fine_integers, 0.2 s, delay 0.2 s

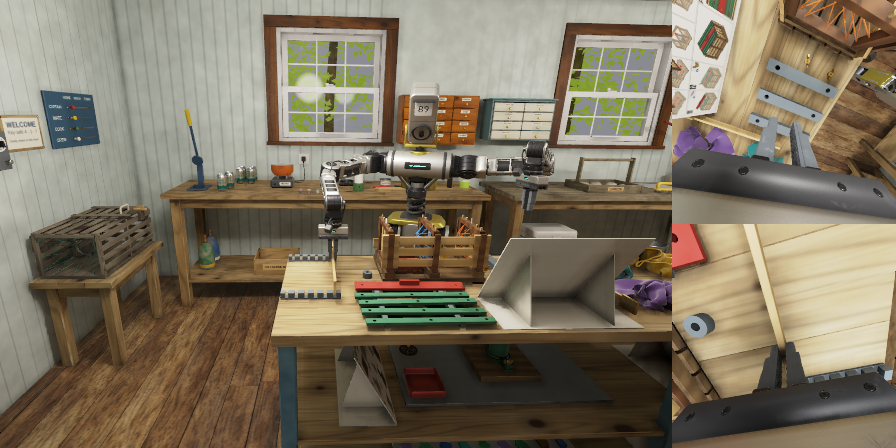R 577 -257 888, 0 0 -100, 33 -94 0, 8. L 360 431 1092, 0 0 -100, -87 -50 0, 19. Base. Camera 1836 138 1403, -92 -28 -28, -30 96 1
57723,-25730,88837,30970,5260,10,789,36008,43129,109195,-27154,15773,17,1889,0,0,0

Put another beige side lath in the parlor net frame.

56532,-24234,97829,30695,6664,20,0,36004,43126,109198,-27153,15772,15,1889,-2,0,-2
